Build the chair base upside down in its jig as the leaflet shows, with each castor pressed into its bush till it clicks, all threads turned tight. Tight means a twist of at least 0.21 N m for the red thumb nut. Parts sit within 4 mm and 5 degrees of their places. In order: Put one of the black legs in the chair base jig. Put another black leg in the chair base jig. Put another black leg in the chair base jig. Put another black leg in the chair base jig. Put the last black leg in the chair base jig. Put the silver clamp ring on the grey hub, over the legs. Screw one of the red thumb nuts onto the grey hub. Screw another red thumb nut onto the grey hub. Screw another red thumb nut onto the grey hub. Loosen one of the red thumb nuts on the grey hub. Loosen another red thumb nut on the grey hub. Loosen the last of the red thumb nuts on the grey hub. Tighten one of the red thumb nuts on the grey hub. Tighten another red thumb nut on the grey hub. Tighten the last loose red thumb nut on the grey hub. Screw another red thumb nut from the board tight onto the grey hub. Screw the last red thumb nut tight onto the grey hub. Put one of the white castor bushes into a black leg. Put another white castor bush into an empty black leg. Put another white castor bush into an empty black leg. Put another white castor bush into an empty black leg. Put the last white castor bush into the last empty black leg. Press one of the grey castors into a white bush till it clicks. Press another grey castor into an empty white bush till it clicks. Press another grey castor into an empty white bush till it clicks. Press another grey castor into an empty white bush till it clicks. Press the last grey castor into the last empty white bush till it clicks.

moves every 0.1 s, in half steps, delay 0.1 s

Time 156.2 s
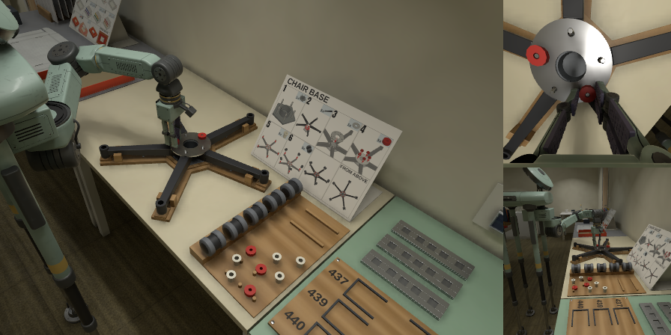C540 R444685503501600500448500414027e359636534

R500500498500616502500
R498500500500614500500e498494498
R500500500500614500500e500500500
R500500498500614500500e498494498
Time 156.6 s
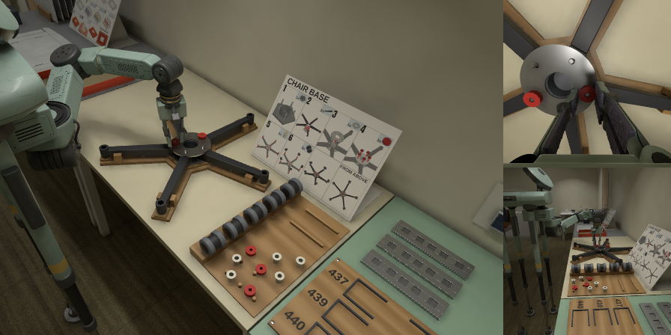C540 R444685503500600500405500468027e360638535

R498500500500614500500e500496498
R500500502500614500500e498506502
R502500502500614500500e502498500
R500500500500616500500
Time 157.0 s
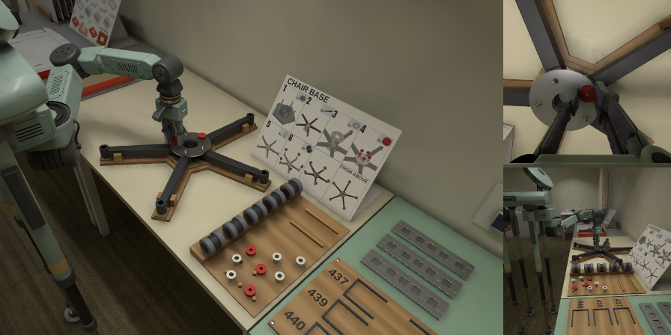C540 R444685503500600500410500544027e360638535

R500500500500614500500e502500500
R502500502502616500500e502498500
R502500500500612498500
R500500500500586500500
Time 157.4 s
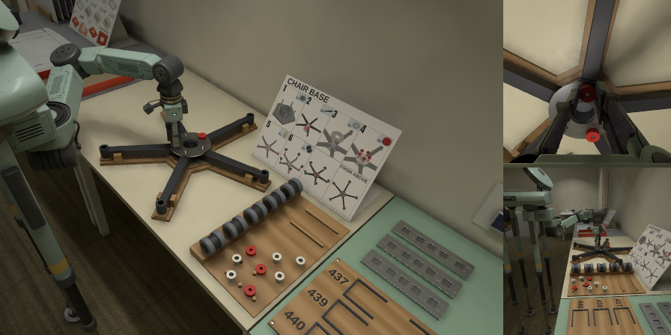C540 R444685502500600500479500598027e361638535

R500500502500558500500
R502500500500534500500
R502500500502520498500
R504500500500512498500
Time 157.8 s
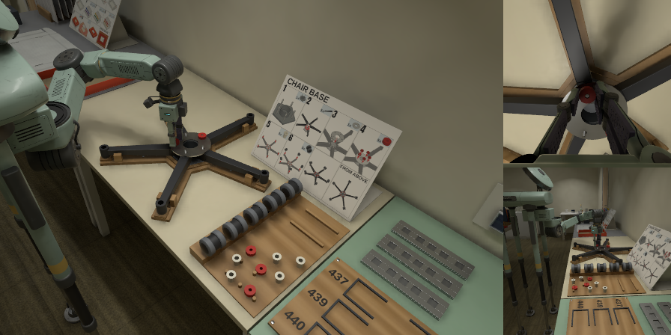C540 R443685502499600500515500599026e362642536

hold
hold
R504500500500502500510
hold
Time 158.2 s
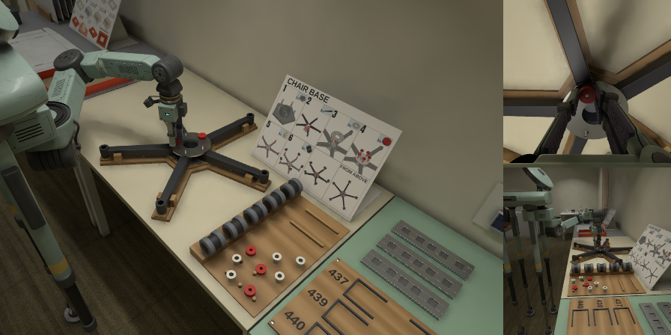C540 R443685503500600500518500598026e362643536

hold
hold
hold
hold
hold
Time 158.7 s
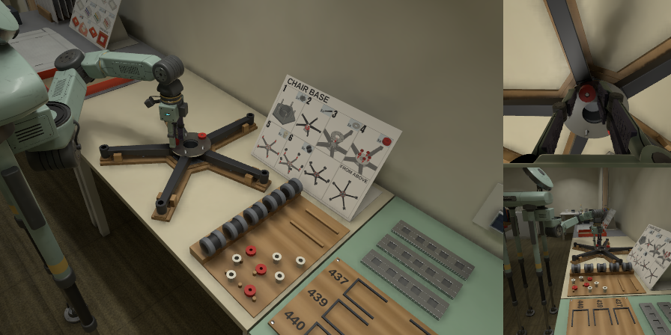C540 R444685502500600500519500598036e362643536

hold
R498502500
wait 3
R500488500
R502476498
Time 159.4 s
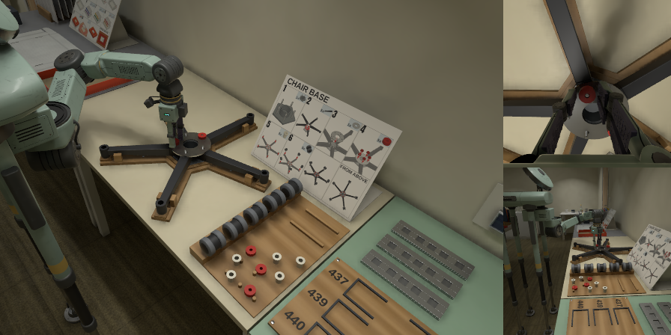C540 R443685502500600500518500598036e362643536

R505462491500492500500
R510460483500482500500
R524472463500460500500e530452495
R536488442500438500500e547440491
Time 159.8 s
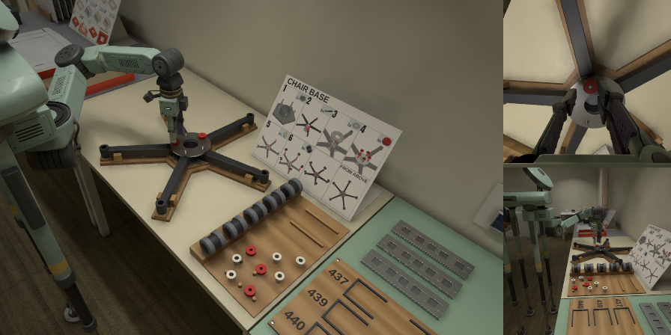C540 R445678500500600500510500600036e364639535

R547498422500418500500e567430484
R554500411500406500500
R558500407500400498500e594454481
R559500405500400498500e609492487
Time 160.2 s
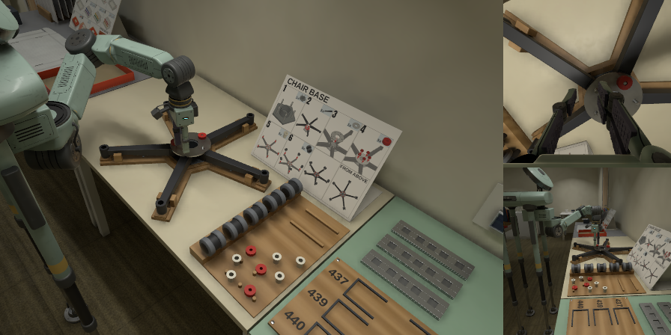C540 R455677484499600501452499588036e377625532

R559500405498400498500e615510485
R557500405498398498500e612504473
R557500405500398498500e611500465
R557500405500398498500e610508459
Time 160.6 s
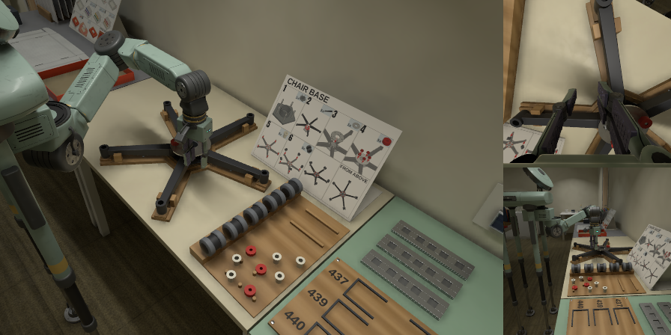C540 R467677464500600500406499535036e400623528

R559500405498398498500e603502450
R557502405498398498500e598502442
R558500407500400498500e594506439
R558500407500398498500e589504431
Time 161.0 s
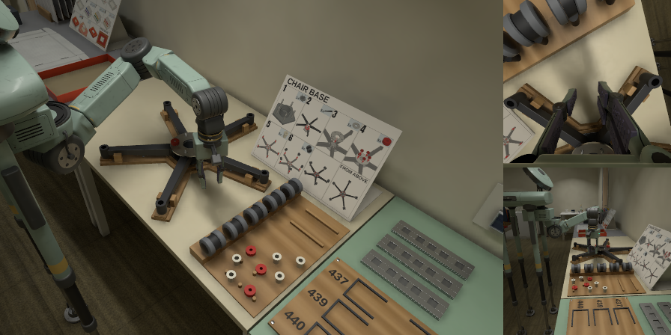C540 R479677445500600500407500464036e422623518

R560500407500398498500e580494424
R559500405498398498500e577502421
R558500407498400498500e567498418
R558500407500400498500e563504414
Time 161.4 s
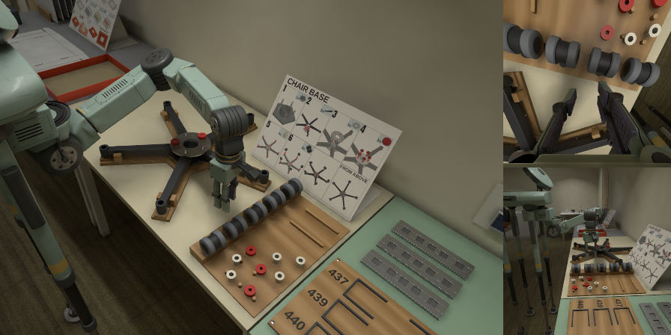C540 R491677425499600500453500412036e440623502

R559498405500398498500e560508409
R558502407500400498500e552502405
R558508407500398498500e543496400
R556518411500402498500
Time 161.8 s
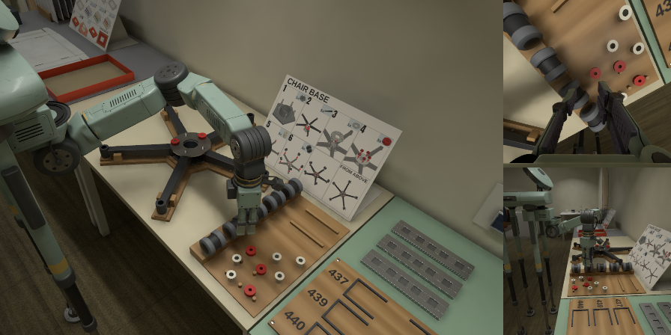C540 R503678406499600500523500403036e452624483

R548540426500418498500
R540560441500434498500
R526556463500458498500
R514538482498478498500
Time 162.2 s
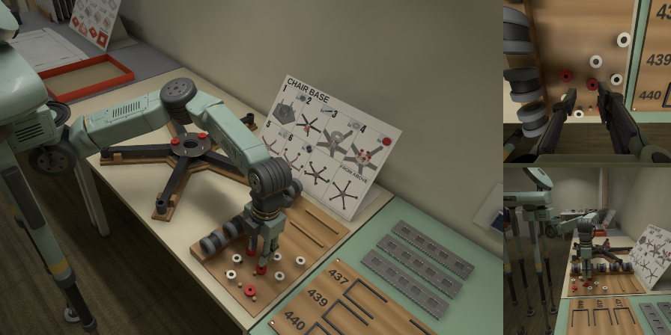C540 R512686391499600501570501429036e459626465

R506516497
R502506502
hold
hold
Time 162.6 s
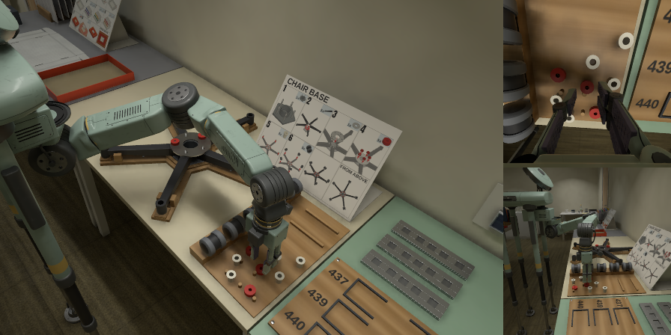C540 R513690389500600500574500433036e460629463

hold
R500508502
R500516502
R500534502
R500544500
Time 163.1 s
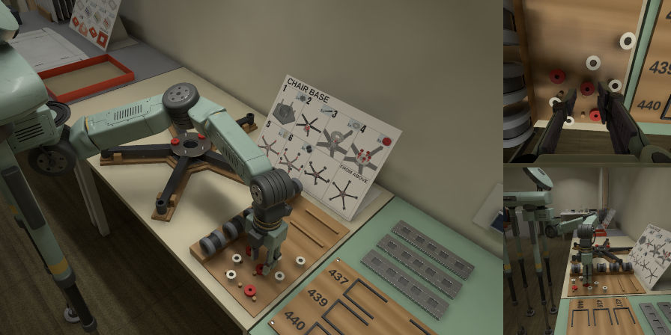C540 R513692390500600500574500433036e460629463

R500540500
R500524500
R500510500
hold
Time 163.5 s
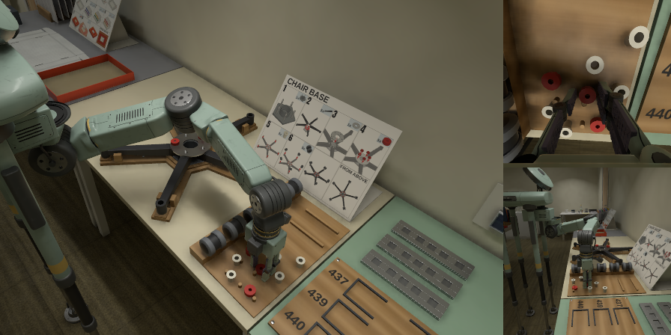C540 R513699390500600500574500433036e461632464

hold
R500500500500500500489
hold
hold
hold
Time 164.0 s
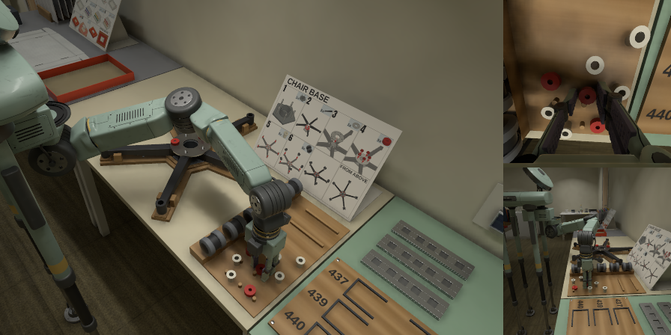C540 R513699390500600500574500433030e461633464

hold
R500500500500500500497
hold
hold
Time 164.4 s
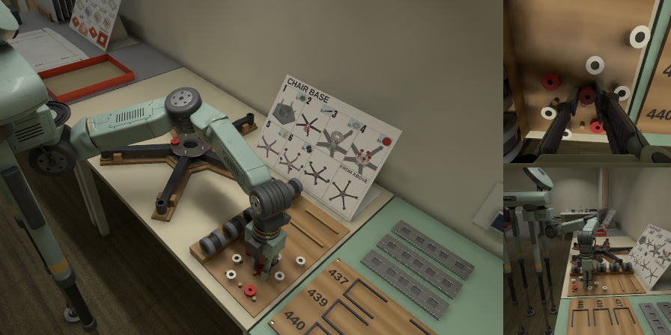C540 R513699390500600500574500433027e461633464

R500490500
R500478500
R497450506500496500500
R492426519500492500500
R481410544500482500500
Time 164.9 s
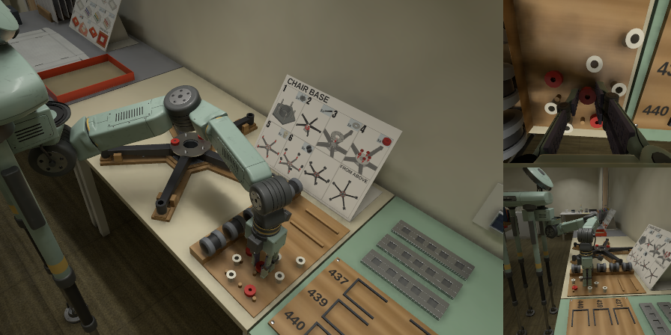C540 R513694390500600500574500433027e460630464

R470416572500470500500e472468568
R461440597500458500500e463480595
R455468614500452502500e456498610
R449488621500450502500e449508613
